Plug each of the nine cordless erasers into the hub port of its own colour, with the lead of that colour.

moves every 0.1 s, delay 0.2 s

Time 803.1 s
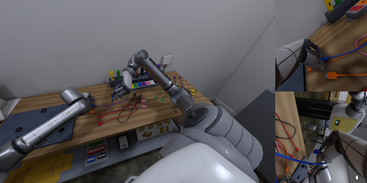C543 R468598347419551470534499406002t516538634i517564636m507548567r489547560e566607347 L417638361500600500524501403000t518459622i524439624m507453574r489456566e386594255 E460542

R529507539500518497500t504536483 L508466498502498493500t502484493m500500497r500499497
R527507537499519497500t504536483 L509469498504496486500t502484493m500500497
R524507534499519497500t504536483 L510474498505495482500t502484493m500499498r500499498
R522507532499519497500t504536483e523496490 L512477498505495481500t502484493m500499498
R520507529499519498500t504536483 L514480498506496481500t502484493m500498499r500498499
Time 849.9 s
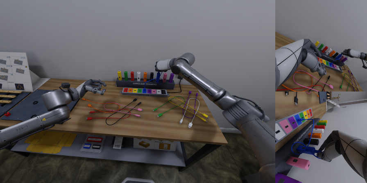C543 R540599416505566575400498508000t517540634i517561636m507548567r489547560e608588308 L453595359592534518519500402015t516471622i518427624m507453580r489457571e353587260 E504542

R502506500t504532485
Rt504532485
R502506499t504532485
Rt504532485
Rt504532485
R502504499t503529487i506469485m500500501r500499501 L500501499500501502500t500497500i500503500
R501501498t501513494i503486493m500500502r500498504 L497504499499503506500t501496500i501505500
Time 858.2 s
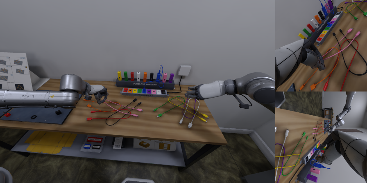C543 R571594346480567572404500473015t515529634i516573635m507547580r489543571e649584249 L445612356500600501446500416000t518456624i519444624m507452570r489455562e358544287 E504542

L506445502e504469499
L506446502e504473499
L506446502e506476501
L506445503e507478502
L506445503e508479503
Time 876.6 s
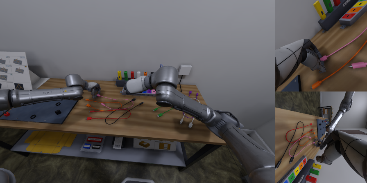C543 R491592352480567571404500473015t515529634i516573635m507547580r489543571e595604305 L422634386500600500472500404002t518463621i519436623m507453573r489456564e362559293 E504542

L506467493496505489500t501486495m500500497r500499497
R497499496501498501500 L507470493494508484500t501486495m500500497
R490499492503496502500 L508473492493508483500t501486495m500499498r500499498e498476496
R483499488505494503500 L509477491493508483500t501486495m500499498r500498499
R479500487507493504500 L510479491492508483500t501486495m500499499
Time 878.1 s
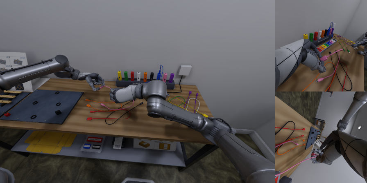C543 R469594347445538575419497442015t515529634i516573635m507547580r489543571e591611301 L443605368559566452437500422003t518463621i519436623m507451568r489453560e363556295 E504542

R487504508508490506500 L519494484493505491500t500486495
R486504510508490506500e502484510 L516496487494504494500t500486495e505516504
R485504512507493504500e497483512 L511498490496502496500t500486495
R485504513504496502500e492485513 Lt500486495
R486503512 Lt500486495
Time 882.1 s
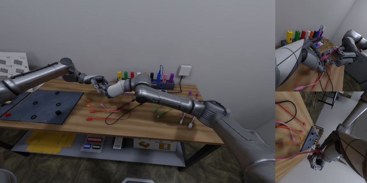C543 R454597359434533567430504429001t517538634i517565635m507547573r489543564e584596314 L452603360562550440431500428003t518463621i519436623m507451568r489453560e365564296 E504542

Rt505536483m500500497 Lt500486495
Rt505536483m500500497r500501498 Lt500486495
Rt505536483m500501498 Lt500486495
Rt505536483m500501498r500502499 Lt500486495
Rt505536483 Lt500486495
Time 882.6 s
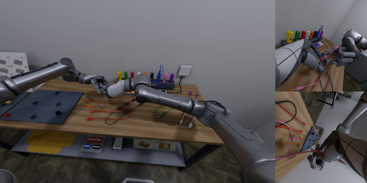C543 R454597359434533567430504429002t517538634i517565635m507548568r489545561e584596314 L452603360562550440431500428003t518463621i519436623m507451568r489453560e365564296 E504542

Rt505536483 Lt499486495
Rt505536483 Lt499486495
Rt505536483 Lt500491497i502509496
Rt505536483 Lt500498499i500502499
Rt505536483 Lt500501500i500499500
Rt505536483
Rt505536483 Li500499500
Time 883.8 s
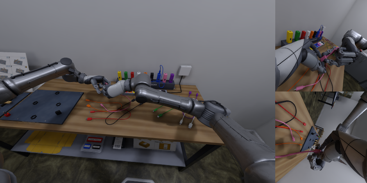C543 R454597359434533567430504429002t517539634i517565635m507549568r489546560e584596314 L452603360562550440431500428011t517468622i518431623m507452569r489454561e365563296 E504542

Rt505536483 L498498501m500500506r500501506
Rt505536483 L491494506501500502500m500500504r500500504
Rt505536483 L485490511504500504500i500499501m500500503
Rt505536483 L483491511508500508500m500500502
Rt505536483 L484495507512500512500r500500501
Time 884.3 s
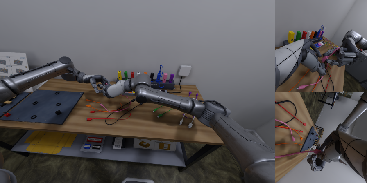C543 R454597359434533567430504429002t517539634i517565635m507549568r489546560e584596314 L449601363561553441431500428014t516471622i518428623m507453579r489456570e365562296 E504542

Rt505536483 L486498504514500514500
Rt505536483 L488501502514499515500
Rt505536483 L490504500514499515500
Rt505536483 L491506499514499515500
Rt505536483 L491509498514500514500
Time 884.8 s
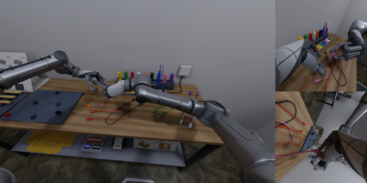C543 R454597359434533567430504429002t517539634i517565635m507549568r489546560e584596314 L440603367544579458431500427015t516471622i518427624m507453580r489456571e362554293 E504542

Rt505536483 L492510498513500514500
Rt505536483 L493513497513499515500e496489493
Rt505536483 L494515497514499515500e496491493
Rt505536483 L495517496514500514500e497494494
Rt505536483 L495520496514500514500
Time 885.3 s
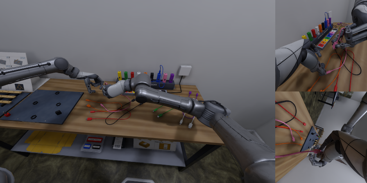C543 R454597359434533567430504429002t517539634i517565635m507549568r489546560e584596314 L435610367524594477432499427015t516471622i518427624m507453580r489456571e359548288 E504542

Rt505536483 L496525496514499515500
Rt505536483 L498527496513499514500
Rt505536483 L500527496509500510500
Rt505536483 L500523497506500505500
Rt505536483 L500513499503500502500
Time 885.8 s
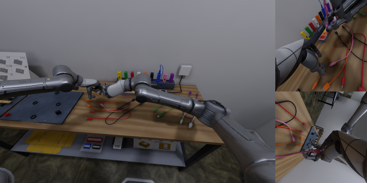C543 R454597359434533567430504429002t517539634i517565635m507549568r489546560e584596314 L432623366501600498433499426015t516471622i518427624m507453580r489456571e357550285 E504542

Rt505536483 L501504499
Rt505536483
Rt505536483
Rt505536483 L504503496t500498501i500503500
Rt505536483 L512515489t500499500i500502499
Rt505536483 L518525484500500501500t500494499i501507498m500500499r500500498
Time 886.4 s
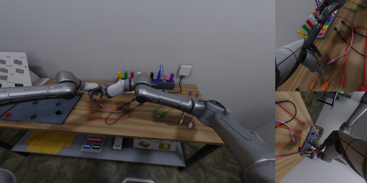C543 R454597359434533567430504429002t517539634i517565635m507549568r489546560e584596314 L432626366500600500433500426014t516471622i518428624m507453580r489456571e357553285 E504542

Rt505536483 L513527487t500498500i500501500m500500501r500501500
Rt505536483 L506522494t500496499i500504499m500499500
Rt505536483 L501515498t500501501i500498501m500500501r500500501
Rt505536483 L500509500
Rt505536483 L497504502
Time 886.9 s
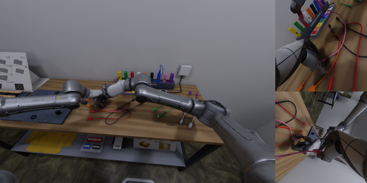C543 R454597359434533567430504429002t517539634i517565635m507549568r489546560e584596314 L437638362499600500433499426008t517467622i518432623m507453580r489457571e358562286 E504542

Rt505536483 L495501504
Rt505536483 L494500505
Rt505536483 L494500505
Rt505536483 Li499500500
Rt505536483 L499501500
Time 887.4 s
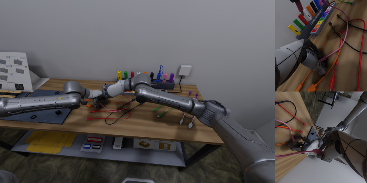C543 R454597359434533567430504429002t517539634i517565635m507549568r489546560e584596314 L435639364499600500433500426010t517468623i519431623m507453580r489457571e358562286 E504542

Rt505536483
Rt505536483 Li499499501
Rt505536483
Rt505536483
Rt505536483 Lt501497500i500501501
Rt505536483 Lt501494500i500504501
Rt505536483
Rt505536483 Lt501494500i501505500
Rt505536483 Lt501494500i501505500
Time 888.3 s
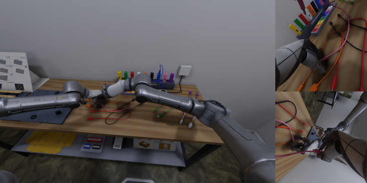C543 R454597359434533567430504429002t517539634i517565635m507549568r489546560e584596314 L434639365500600500433500426003t517463623i518434624m507453580r489457571e358562286 E504542

Rt505536483 Lt501494500i501505500
Rt505536483 Lt500496499i500503499m500500499
Rt505536483 Lt501491496i501509496m500500497r500500497
Rt505536483 Lt501486493i502514492m500500496
Rt505536483 Lt502485493i503514492m500500496r500500497
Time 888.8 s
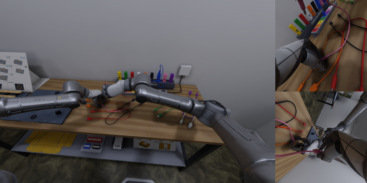C543 R454597359434533567430504429002t517539634i517565635m507549568r489546560e584596314 L434639365500600500433500426000t518459623i519436623m507453579r489456571e358562286 E504542

R505499500t505536483 L501499499t502485494i503514493m500500497r500500497
R516501503499502500500t505536483 L501493498t501485494m500500497r500500497
R530504508498504500500t505536483 L503485498t501485494m500500497r500500497
R543506512497506500500t505536483 L505475499t501485494m500500497r500499497
R551508514497508499500t505536483 L508469499499498499500t501485494m500500497r500499497
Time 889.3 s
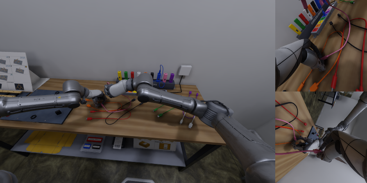C543 R460598361436535569428503431002t517539634i517565635m507549568r489546560e589596312 L435637364499600500433500426000t518458622i520437623m507453573r489456565e358560286 E504542

R554509516496509499500t505536483 L509469499495494494500t501485494m500500497r500499497
R554510516495510499500t505536483 L510473499492491490500t501485494m500499497
R553510518495512499500t505536483e529504479 L509478499491489488500t501485494r500499498
R552511518494513498500t505536483 L510480499491488487500t501485493m500499498
R552511518494515499500t505536483 L511483499491488487500t501485493m500499499r500498499
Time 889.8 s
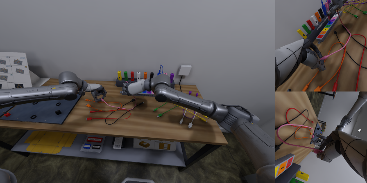C543 R489604371450542576416499446002t517539634i517565635m507549568r489546560e607596303 L439623364514599490443500418000t518458622i520437623m507452569r489455561e357554286 E504542

R552512518494516498500t505536483 L512484498492488486500t502485494
R550513518493517498500t505536483 L513485498493488486500t502485494
R546512519492518498500t505536483 L513486497493488486500t502485494
R542514519492519498500t505536483 L514487497494488485500t502485493
R537515518492519498500t505536483 L515488497495488485500t502485493
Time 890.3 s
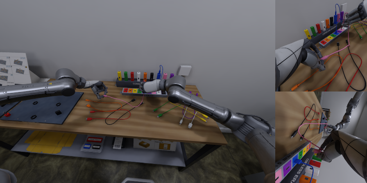C543 R515611381474553581404496472002t517539634i517565635m507549568r489546560e617599294 L446615363540590483462500407000t518458622i520437623m507451568r489453560e356554284 E504542

R531515518492519498500t505536483e491519494 L516489497495488485500t502485494
R525515517493518498500t505536483e486519497 L518489496496488485500
R518513514494516498500t505536483e485515500 L519490496497488485500
R511512511495513499500t505536483 L520490495497488484500
R506510509497508499500t505536483 L522492495498488484500
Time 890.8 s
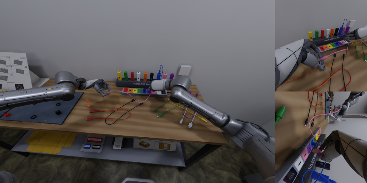C543 R529619389498563577400497500002t517539634i517565635m507549568r489546560e613606290 L455610362563577487480500402000t518458622i520437623m507451568r489453560e355560281 E504542

R503509507499505499500t505536483 L524492494499488484500
Rt505536483 L526492494499488484500
Rt505536483 L528492494500488483500
Rt505536483 L531492493501488483500
R501499499t505536483 L532493493501489484500
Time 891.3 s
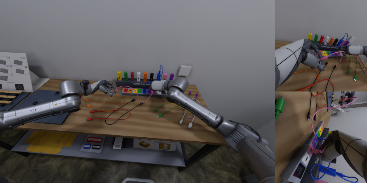C543 R531623392505566575400498508002t517539634i517565635m507549568r489546560e610609291 L468605361583556501501500400000t518458622i520437623m507451568r489453560e359585277 E504542

Rt505536483 L531494494501490487500e536563496
Rt505536483 L527495495502492490500
Rt505536483 L522496495502494492500
Rt505536483 L516496496501496494500
Rt505536483
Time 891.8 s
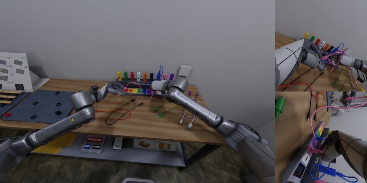C543 R531623392505565575400498508002t517539634i517565635m507549568r489546560e610609291 L482601359592537516517500402000t518458622i520437623m507451568r489453560e375614274 E504542

Rt505536483 L503499499
Rt505536483
Rt505536483
Rt505536483
Rt505536483
R500501498501500500500t505536483
R500503497t505536483
R500504498501500500500t505536483
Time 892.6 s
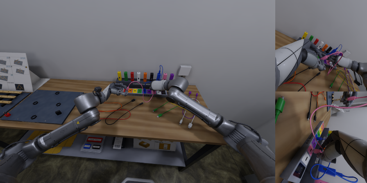C543 R531623392505565576400498508002t517539634i517565635m507549568r489546560e610609291 L484601359592534518519500402000t518458622i520437623m507451568r489453560e378618274 E504542

R500504499t505536483
R500504499t505536483
R500503499t505536483
R501504499t505536483
R501505499t505536483
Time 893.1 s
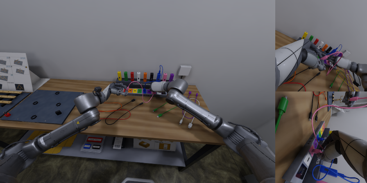C543 R531625392505564576400498508002t517539634i517565635m507549568r489546560e610611290 L484601359592534518519500402000t518458622i520437623m507451568r489453560e378618274 E504542

Rt505536483
Rt505536483
Rt505536483
Rt505536483
R500504499t505536483
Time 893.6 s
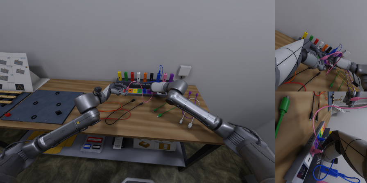C543 R531625392505564577400498508002t517539634i517565635m507549567r489546560e610611290 L484601359592534518519500402000t518458622i520437623m507451568r489453560e378618275 E504542

R500505499500500499500t505536483 L500499499
R500507499499501498500t505536483
R500509499499501498500t505536483
R501511499t505536483
R501512500t505536483
R501511500t505536483
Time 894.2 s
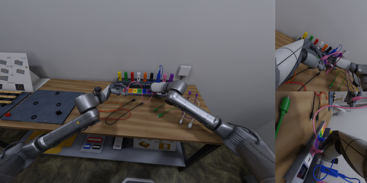C543 R531626392507563577400500509002t517539634i517565635m507549567r489546560e609612290 L484601359592534518519500402000t518458622i520437623m507451568r489453560e378618275 E504542

R501512500t505536483
R501513500t505536483
R501509500t505536483
R501507499t505536483
R501505499t505536483
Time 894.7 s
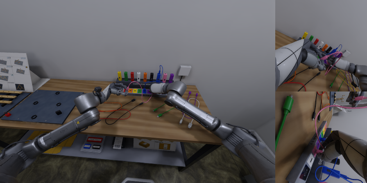C543 R531628392507563577400500509002t517539634i517565635m507549567r489546560e609612290 L484601359592534518519500402000t518458622i520437623m507451568r489453560e378618275 E504542

R501504499t505536483
R501503499t505536483
Rt505536483
Rt505536483 Lt504485493
Rt505536483
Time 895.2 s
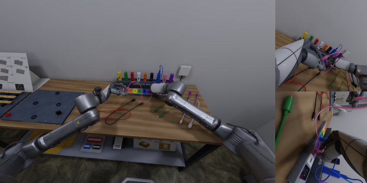C543 R531627392507564577400500509002t517539634i517565635m507549567r489546560e609612290 L484601359592534518519500402000t518458622i520437623m507451568r489453560e378618275 E504542

Rt505536483
Rt505535483i507466483
R501502500t503525490i505476490m500500502r500499503
R501500499t500505497i501493497m500499504r500497507
R501501499t499493500i496504499m499500509r500498506
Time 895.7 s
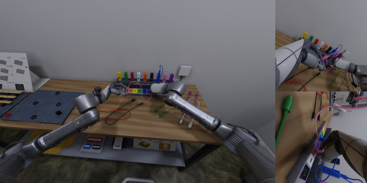C543 R531627392507564577400500509002t517539634i522565636m507549568r489546561e609612290 L484601359592534518519500402000t518458622i520437623m507451568r489453560e378618275 E504542

R502500499t498490501i490506500m500498509r500499507
R500495499t499492501i496506501m500499508r500500507
R499491499t499496500i497503500m500500502r500500506
R499490499t500500499i499500500m500501502r500500504
R500490499t500501500r500500501
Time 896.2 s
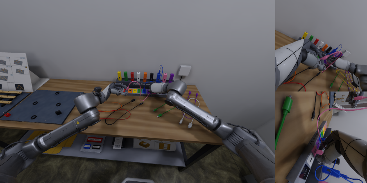C543 R531626392507564576400500509014t515529634i516572636m507547579r489544573e609611290 L484601359592534518519500402000t518458622i520437623m507451568r489453560e378618274 E504542

R500491499i500499500r500500498 Lt504485493
R500492499 Lt504485493
R500495499 Lt504485493
R500497499 Lt504485493
Lt504485494
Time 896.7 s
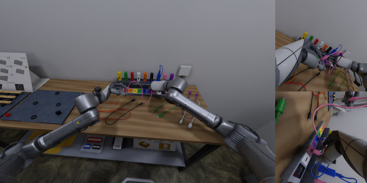C543 R531622392507564576400500509013t515530634i516571636m507547580r489544572e609610291 L484601359592534518519500402000t518458622i520437623m507451568r489453560e378618274 E504542

Lt504485494
Lt504485493
Lt504485493
Lt505485493
Lt505485493
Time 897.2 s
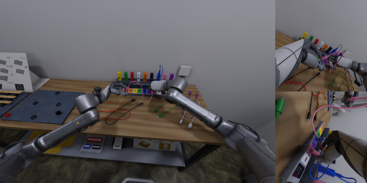C543 R531622392507564576400500509013t515530634i516571636m507547580r489544572e609610291 L484601359592534518519500402000t518458622i520437623m507451568r489453560e378618274 E504542

Lt505485493
Lt505485493
Lt505485494
Lt505485494
R500499498t500497500i500503500 Lt505485493
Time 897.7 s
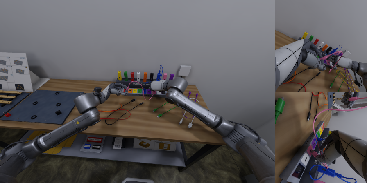C543 R531622392507564576400500509013t515530634i516571636m507547580r489544572e609610291 L484601359592534518519500402000t518458622i520437623m507451568r489453560e378618274 E504542

R500499495t499496500i500504500 Lt505485493
R500499491 L501497499t505485493
R500498487t500499500 L501492499t505485493
R500497482 L501484499t505485493
R500495476 L501475499t505485493
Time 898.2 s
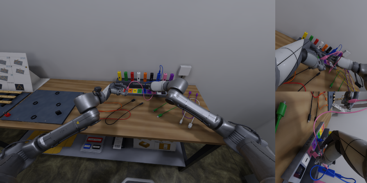C543 R531622389507564576400500509018t515526634i516575636m507547580r489544572e610610290 L484600359592534518519500402000t518458622i520437623m507451568r489453560e378617275 E504542

R500492468 L502465501500501502500t505485494
R502487459 L505454503500503505500t505485494e490459538
R503482454 L509447506499504507500t505485493e490443548
R504479453 L512444507499506509500t505485493
R505478457 L514445510499507510500t505485493
